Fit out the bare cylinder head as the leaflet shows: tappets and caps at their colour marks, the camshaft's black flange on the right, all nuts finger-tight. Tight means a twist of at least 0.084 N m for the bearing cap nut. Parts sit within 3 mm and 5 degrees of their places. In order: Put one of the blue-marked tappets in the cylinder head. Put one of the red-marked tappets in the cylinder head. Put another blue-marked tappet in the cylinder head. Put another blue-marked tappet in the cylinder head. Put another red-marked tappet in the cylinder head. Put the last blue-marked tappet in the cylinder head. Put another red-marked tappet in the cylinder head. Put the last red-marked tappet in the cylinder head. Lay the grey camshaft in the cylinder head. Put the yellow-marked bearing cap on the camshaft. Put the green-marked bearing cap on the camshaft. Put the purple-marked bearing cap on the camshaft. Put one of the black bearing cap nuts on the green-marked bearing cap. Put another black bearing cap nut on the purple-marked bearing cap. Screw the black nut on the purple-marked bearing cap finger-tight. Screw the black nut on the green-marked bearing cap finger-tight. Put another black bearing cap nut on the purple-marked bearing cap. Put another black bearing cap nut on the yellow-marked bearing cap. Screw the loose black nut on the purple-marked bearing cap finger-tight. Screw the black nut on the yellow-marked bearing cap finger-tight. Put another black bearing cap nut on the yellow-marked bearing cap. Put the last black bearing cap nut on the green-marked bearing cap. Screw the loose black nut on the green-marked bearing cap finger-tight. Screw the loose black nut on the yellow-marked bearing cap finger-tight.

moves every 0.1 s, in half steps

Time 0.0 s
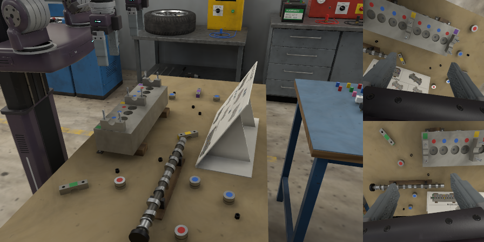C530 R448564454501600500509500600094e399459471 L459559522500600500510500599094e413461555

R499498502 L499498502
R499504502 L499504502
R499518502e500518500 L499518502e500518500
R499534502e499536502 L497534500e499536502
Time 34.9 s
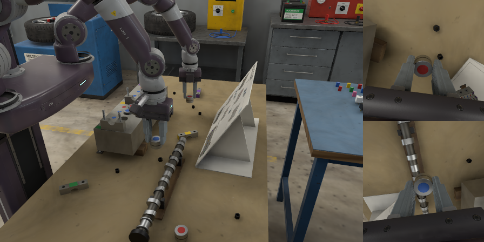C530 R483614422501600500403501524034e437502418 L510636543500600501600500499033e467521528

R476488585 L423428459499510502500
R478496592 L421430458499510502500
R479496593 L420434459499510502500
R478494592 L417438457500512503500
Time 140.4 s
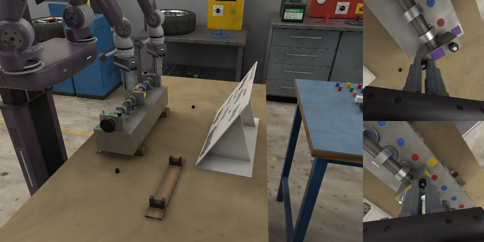C530 R449610510501600500438501579012e410496497 L473611553500600500456500590012e435496562

R499500494500618500500 L498496499500616500500
R499500494501618498500 L500496497498618499500
R498500493501618498500 L500496497498618499500
R497500495503618500500 L498496499500618500500
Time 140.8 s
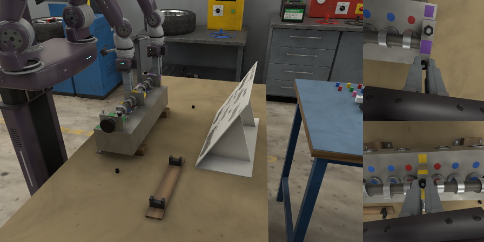C530 R449610508501600500521500598012e411496496 L473611553500600500541500591012e435496562

R495500496502616501500 L498496499500618500500
R494500495500616500500 L498496499498618499500
R492500497500618500500 L498496499498616499500
R494500498501618498500 L498496499498616499500
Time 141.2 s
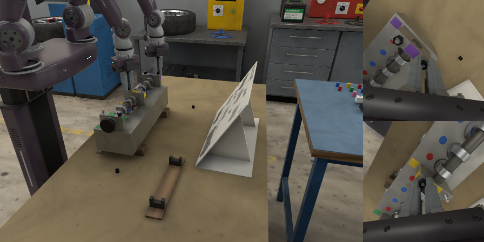C530 R449610508501600500583499556012e410495496 L473611553500600500593500538012e435496562

R493500499501618498500 L498496499500618497500
R493500499500618500500 L498496499500618497500
R493500502500618500500 L498496499500618500500
R493500502501616498500 L498496499500618500500
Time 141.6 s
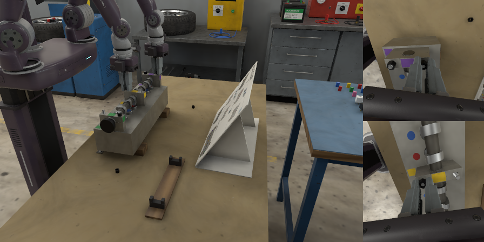C530 R447611507501600500592499462012e410495496 L473611553500600500583500444012e435496562

R495500503501608498500 L498496499498608499500
R496498502500568500500 L498496499498568499500
R499498502500526500500 L498496499500526500500
hold
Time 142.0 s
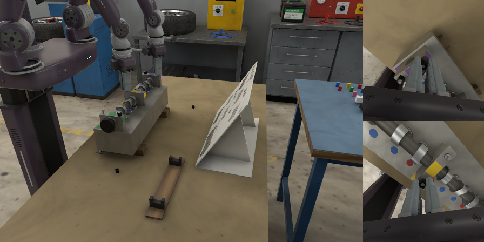C530 R447611508501600500561499421012e409495496 L473611553500600500543500410012e435496562

hold
R499498502501498498510 L498496499500500500510
hold
R498500499500500500500
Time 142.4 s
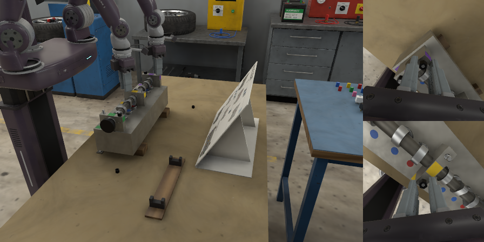C530 R447611508502600500561499421022e409495496 L473611553500600500543500410022e435496562

hold
R498498499500492500500 L497498498500492500500
R498498499500452500500 L498498499500450500500
R501498498500408500500 L497498500501408498500
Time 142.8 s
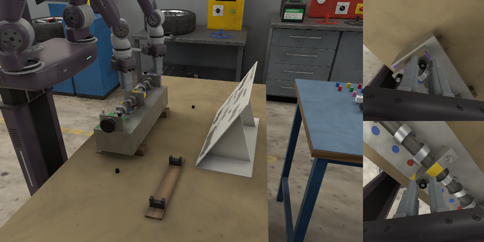C530 R447611508501600500572499431022e410495496 L473610553500600500556500417022e434496562

R502498497500386500500 L497498500501386498500
R501498498500382500500 L498498499500384500500
R503500500500382500500 L498498499500382500500
R502500501500384500500 L497498500500382500500
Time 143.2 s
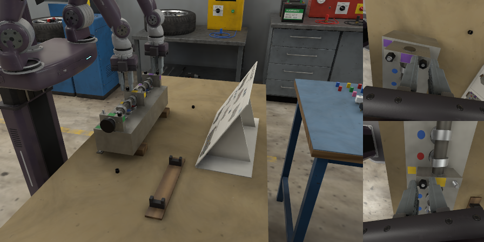C530 R448611508501600501600499498022e410495496 L473610553500600500597500477022e434496562

R502498501500384500500 L497498500500382500500
R500498503500382500500 L497498500500384500500
R500498503500382500500 L498498499500384500500
R499498502498384499500 L498498499500382500500
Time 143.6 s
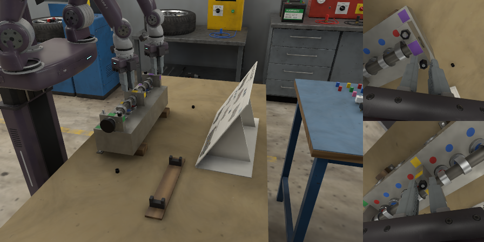C530 R449611508501600501566499575022e411496496 L473610553500600500580500560022e434496562

R498498503498382499500 L498498499500382500500
R498498503500382500500 L497498500500382500500
R498498503500384500500 L497498500500384500500
R496498502500384500500 L498498499500384500500
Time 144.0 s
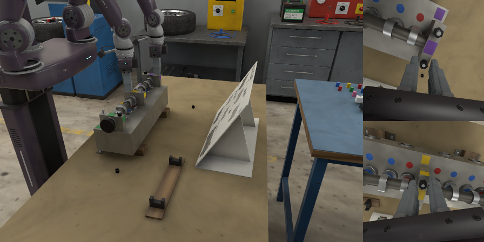C530 R449610509501600501485500599022e410496496 L473610553500600500505500600022e434496562

R494498501500382500500 L498498499500382500500
R496498499500382500500 L497498500500382500500
R496500499498382499500 L497498500500382500500
R496500499498382499500 L497498498500384500500
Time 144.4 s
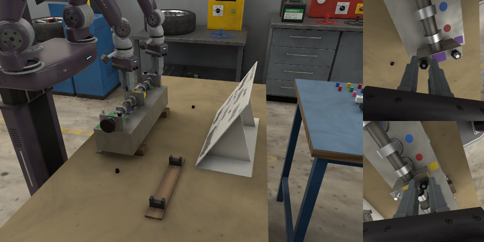C530 R448611509501600501409501542022e410495497 L473610553500600500420500560022e434496562

R496498499500384500500 L498498499500384500500
R497498498500384500500 L498498499500382500500
R497498498498382499500 L497498500500382500500
R498498499498382499500 L497498500501382498500
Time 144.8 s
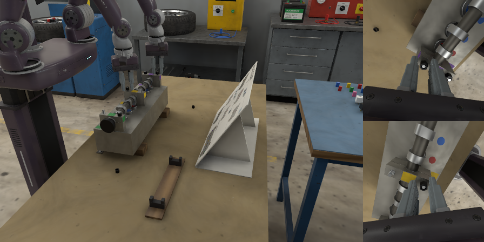C530 R448611509501600500410501457022e410495496 L473610553499600500403499477022e434496562

R498498499500384500500 L497498500501384498500
R498498499500390500500 L497498498500392500500
R498498499500430500500 L498498499500430500500
hold
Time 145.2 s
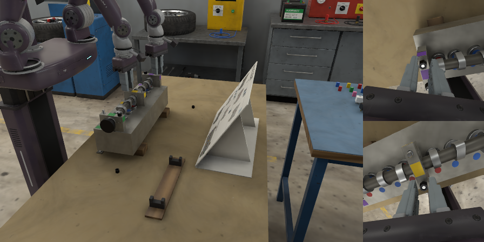C530 R448610509501600500461501408022e410495496 L473610553500600500442500418022e434496562

hold
hold
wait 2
R497500498
hold
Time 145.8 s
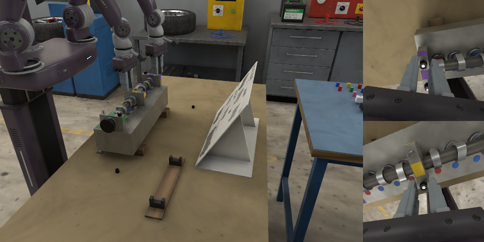C530 R448610509501600500462501408022e410495496 L473610553500600500443500418022e434496562

hold
hold
R497498500500500500478 L498498499500500500478
hold
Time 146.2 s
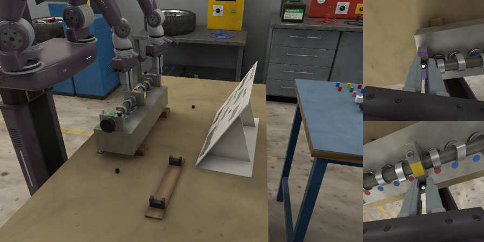C530 R448611509501600500462501408012e410495496 L473610553500600500443500418012e434496562

hold
hold
R498498499500526500500 L496498499500526500500
R498498499500572500500 L496500499500572500500
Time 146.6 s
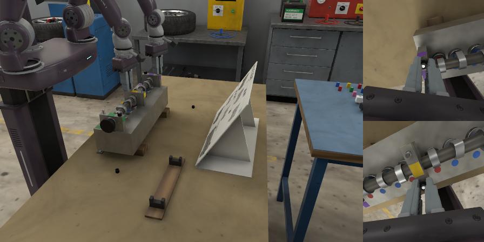C530 R448611509501600500449501414012e410495496 L473610553500600500432500427012e434496562

R498498499501604498500 L496500499500604500500
R498498499500616500500 L497500500500616500500
R498498499500618500500 L497500500500618500500
R498498499500616500500 L497500500500616500500
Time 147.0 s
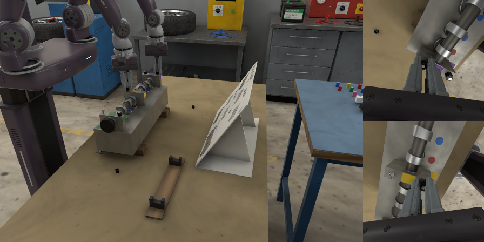C530 R448611509501600500402501482012e410495496 L473610553500600500400500503012e434496562

R498498499500616500500 L498500499500616500500
R498498499500618500500 L498500499500618500500
R498498499500618500500 L500500500500618500500
R498498499500618500500 L500500500499618502500
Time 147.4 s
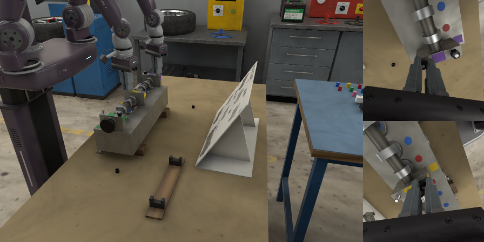C530 R448611509501600500416501555012e410495496 L473610553500600500430500571012e434496562

R498498499500618500500 L500500500500618500500
R498498499500618500500 L500500500498618499500
R498498499501616498500 L501500498498618499500
R498498499501616498500 L501500498500616500500
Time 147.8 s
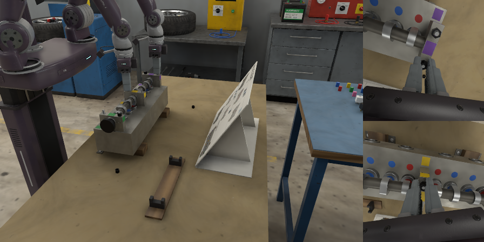C530 R448611509501600500499500600012e410495496 L473610553500600500520501598012e434496563

R498498499500618500500 L500500497501616498500
R498500499502618501500 L500500497500618497500
R498500499501616498500 L500500497498618499500
R498500499501618498500 L500500497500616500500
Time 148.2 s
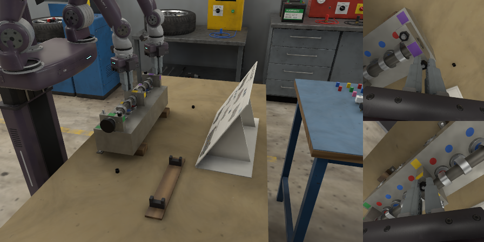C530 R448611509501600500576499565012e410495496 L473610553500600500588500547012e434496563

R498500499501618498500 L500500497500616500500
R498500499501618498500 L498500496498618499500
R498500499501616498500 L498500496498618499500
R498500499501616498500 L498500496498618499500
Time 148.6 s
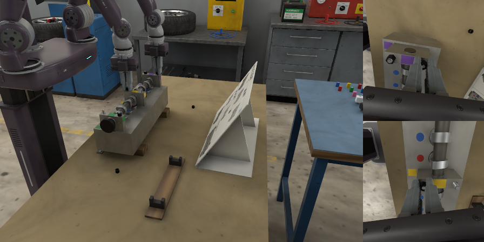C530 R448611509501600500599499484012e410495496 L473611553500600500593500463012e434496562

R498500499501618498500 L498500496498618499500
R498500499501618498500 L498500496500616500500
R498500499501592498500 L498500496500590500500
R498498499500546500500 L497500498498546499500
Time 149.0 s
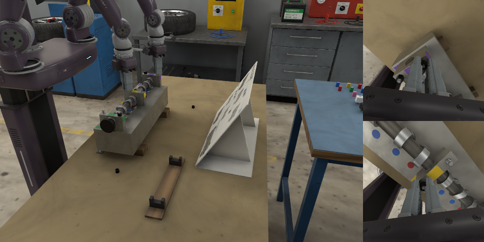C530 R448611509501600500562499422012e410495496 L473611553500600500545500411012e435496562

hold
hold
hold
R498498499501498498510 L497500498500498500510
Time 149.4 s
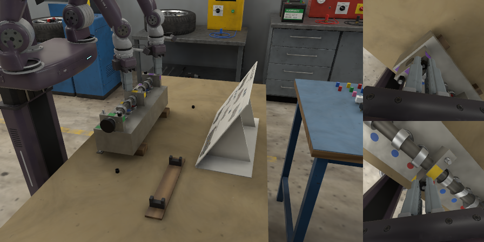C530 R448611509501600500561500421017e410496496 L473611553500600500543500410012e434496562

hold
R497500498500500500500
hold
R497498500500474500500 L498498499500474500500
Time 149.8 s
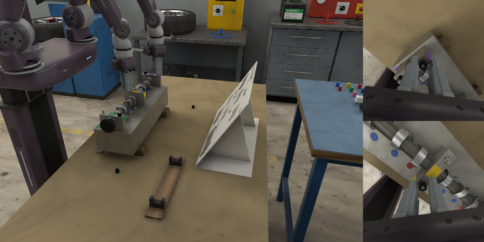C530 R448611509501600500563500422022e410495496 L473611553500600500545500411022e434496562

R497498500500428500500 L498498499500428500500
R498498499500394500500 L498498499500394500500
R498500499500384500500 L497498500500384500500
R497500500500382500500 L497498500500382500500
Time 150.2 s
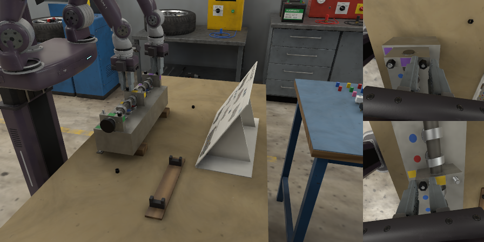C530 R448611509501600501599499487022e410495496 L473611553500600500594500466022e434496562

R497498500500382500500 L498498499500382500500
R498498499500382500500 L498498499500382500500
R498498499500384500500 L498498499500384500500
R498498499500384500500 L497498500500384500500
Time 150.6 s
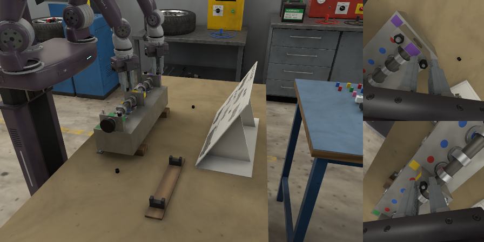C530 R448611509501600501574499568022e410496496 L473611553500600500586500551022e434496562

R497498500500382500500 L497498500500382500500
R497498500498382499500 L497498500500382500500
R497500500498382499500 L498498499500382500500
R498500499500384500500 L497498498499384502500
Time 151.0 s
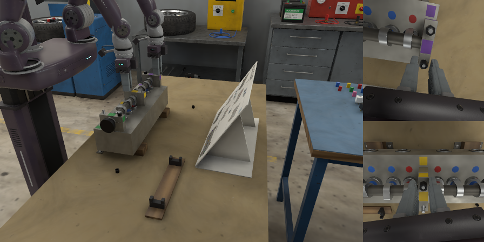C530 R448611509502600500506500600022e410495497 L473611553501600500527500596022e434496562

R498498499500384500500 L498498499499384502500
R498498499500382500500 L498498499500382500500
R497498500500382500500 L497498500500382500500
R496498499500382500500 L497498500500382500500
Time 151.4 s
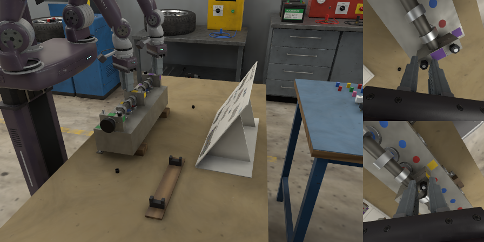C530 R448611509501600501421500561022e410495496 L473611553500600500435500576022e434496562

R497498498498382499500 L498498499500382500500
R498500499498384499500 L498498499500384500500
R498500499500384500500 L498498499500384500500
R497498500500382500500 L497498500500382500500
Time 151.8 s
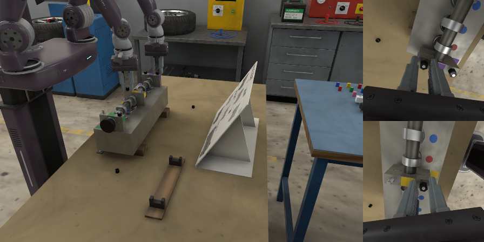C530 R448611509501600501402501478022e410496496 L473611553500600500400500499022e435496562

R497498500498382499500 L497498500500382500500
R497498500498382499500 L497498500500382500500
R498498499500382500500 L498498499500382500500
R498498499500410500500 L498498499502410501500
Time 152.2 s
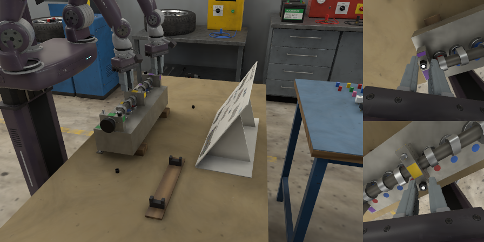C530 R448611509501600500452501412022e410495496 L473611553500600499435500424022e435496563

R498498499500456500500 L498498499502456501500
hold
hold
hold
R497500500500500500478 L496500499500500500478
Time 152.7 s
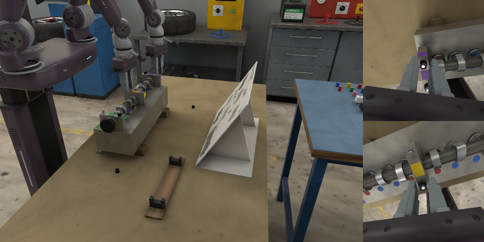C530 R448611509501600500462501407022e410495496 L473611553500600500444500417022e435496562

hold
hold
hold
R498498499501526498500 L497498498498526499500
